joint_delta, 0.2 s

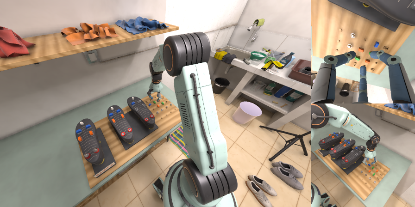R joints 20 30 93 4 50 -14, 489 -182 143, 0 1 -100, 99 -14 0, 42, tips 0 -29 147, 25 14 147, -26 15 147. Torso joints 285. Base. Camera 34 163 714, 53 -40 -75, -60 -80 0

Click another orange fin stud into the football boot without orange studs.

R518547504503449432501t500500500i500500500m500500500 B500500500
